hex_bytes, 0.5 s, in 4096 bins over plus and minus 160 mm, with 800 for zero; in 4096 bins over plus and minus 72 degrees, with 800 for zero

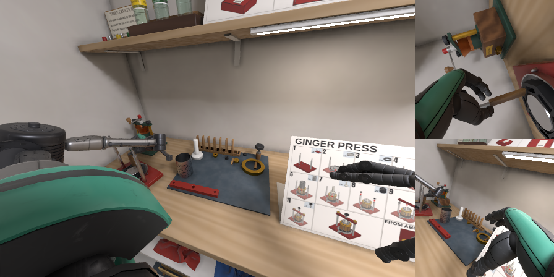R 237 232 141, -48 77 43, -12 -54 83, 96, tips 15 -12 123, 21 106 124, 4 106 125, -13 107 122, -28 104 102. L -407 373 571, -90 41 -13, 17 5 -98, 17, tips 15 -30 125, 24 -63 126, 6 -63 126, -10 -40 66, -22 -39 58. Base. Head 46 26. Camera 504, -3 49 87, 100 7 0

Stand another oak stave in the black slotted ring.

8008008008008008000008008008008008008008008008008008008008008008008A272156770D958770CF780080080080080080080080080080080080080980180E800800800800800
